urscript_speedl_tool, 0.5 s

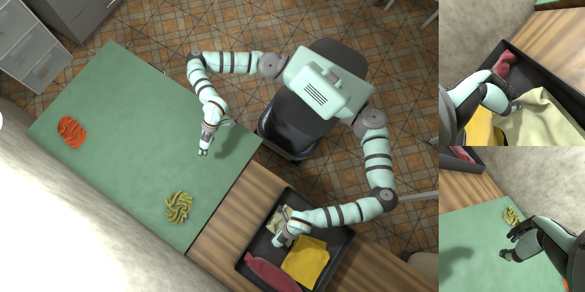R -61 1121 275, -3 100 -5, -45 -6 -89, 26, tips 12 20 105, 18 59 106, 4 58 105. L 214 1226 -71, 4 100 6, 57 -7 82, 1, tips 10 -24 104, 18 -37 104, 4 -38 105. Base. Camera 1245, -1 97 25, 100 1 0

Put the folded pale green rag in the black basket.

speedl(in_tool([0.000, 0.000, 0.000, 0.00, 0.00, 0.00]), a=5) # right
rq_move(172) # right
set_thumb([0.000, 0.000, 0.000]) # right
set_index([0.000, 0.000, 0.000]) # right
set_middle([0.000, 0.000, 0.000]) # right
speedl(in_tool([0.004, -0.052, 0.001, -0.04, 0.00, -0.01]), a=5) # left
rq_move(255) # left
set_thumb([0.000, 0.000, 0.000]) # left
set_index([0.000, 0.000, 0.000]) # left
set_middle([0.000, 0.000, 0.000]) # left
set_base([0.000, 0.000, 0.000])
